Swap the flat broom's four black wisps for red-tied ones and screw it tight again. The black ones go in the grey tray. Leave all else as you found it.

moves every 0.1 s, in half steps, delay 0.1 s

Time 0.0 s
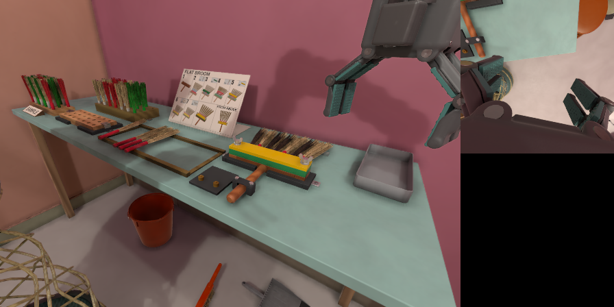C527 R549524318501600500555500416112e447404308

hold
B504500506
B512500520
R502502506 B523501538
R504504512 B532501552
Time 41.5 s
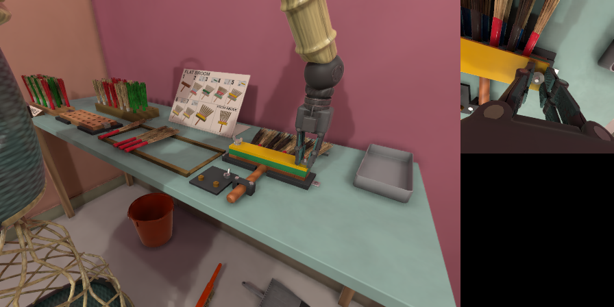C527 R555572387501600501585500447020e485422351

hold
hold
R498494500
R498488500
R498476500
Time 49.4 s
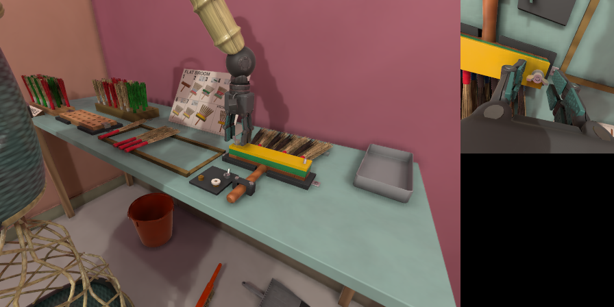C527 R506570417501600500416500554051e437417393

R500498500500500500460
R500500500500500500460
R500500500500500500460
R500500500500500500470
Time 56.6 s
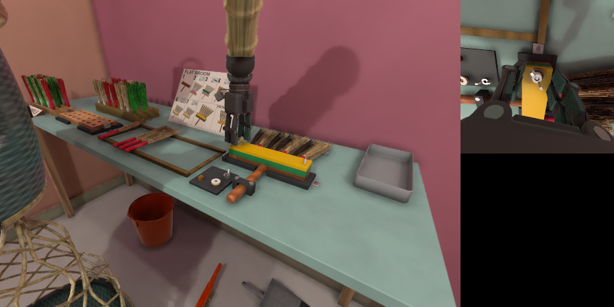C527 R506569418501600500577499564050e495426334

R500498500500610500500
R498498500500610500500
R498498500500612498500e439470561
R500500500500612498500
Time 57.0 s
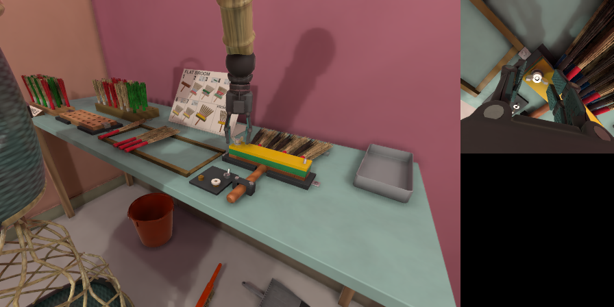C527 R506569417500600500599500486050e482417347

R500500500500612500500
R500500500500612500500
R500498500500612500500
R498498500500610500500
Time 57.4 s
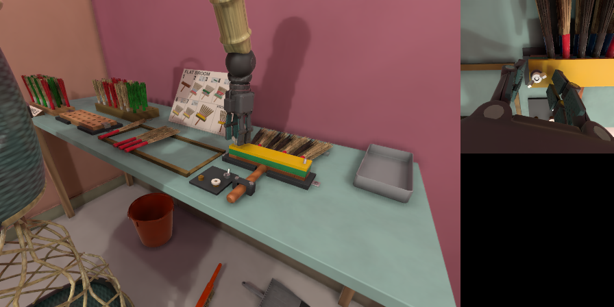C527 R506569417501600500555500417050e470413360

R498500502500610500500
R500500502500610500500
R500500500500604500500e449502551
R500500500500600500500e459504541
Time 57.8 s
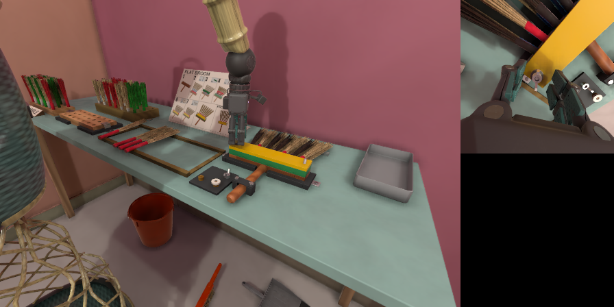C527 R506569418501600500476500403050e457411373

R500500498500602500500
R500500500500608500500e447510553
R498500500500610498500
R498498500500606498500
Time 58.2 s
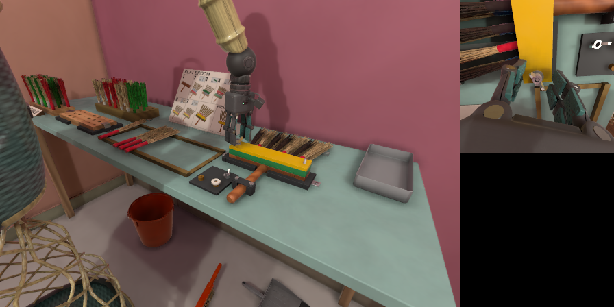C527 R506569417500600501414501448050e447413383

R498498500500570500500
hold
hold
R500500500500500500500
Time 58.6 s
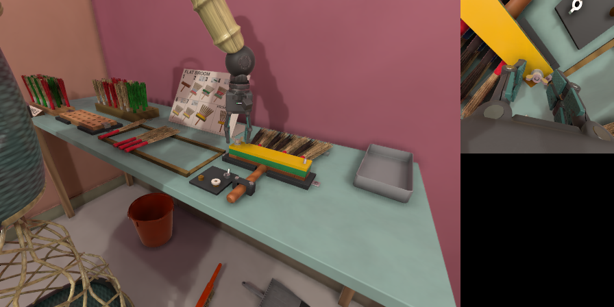C527 R506569417501600500400501498050e438416392

hold
R500500502500498500500
R500500500500490500500
R500500500500482500500
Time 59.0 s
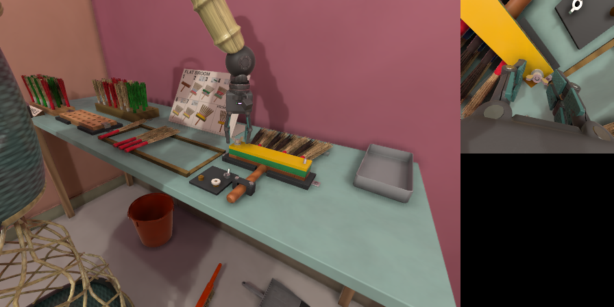C527 R506569418501600500400501497050e438416392

R500500500500486500500
R500500500500494500460
R500500500500498500460
R500498500500500500460
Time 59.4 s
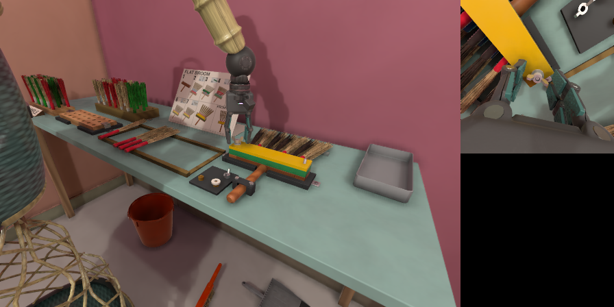C527 R506569418501600500401501488046e440415390

R498498500500500500476
R500498500
hold
hold
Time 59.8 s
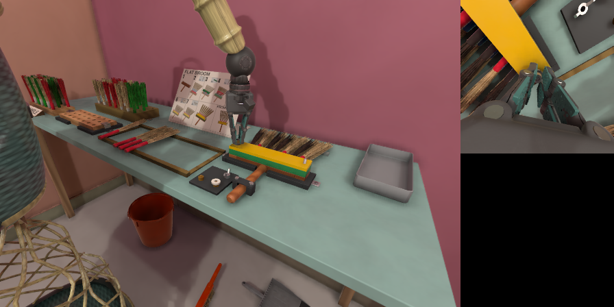C527 R506570418501600500401501488012e440415390

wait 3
R500498500500496500500
R500498500500456500500e528490472
R500498500500410500500
R500498498500386500500
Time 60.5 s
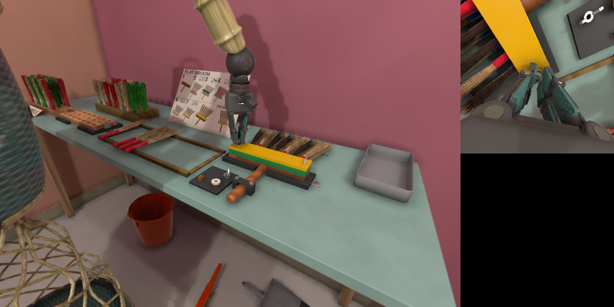C527 R506569418501600500406501467012e442414388

R500498498500382500500
R500498500500382502500
R500498500500382502500e569496433
R500498500500382502500
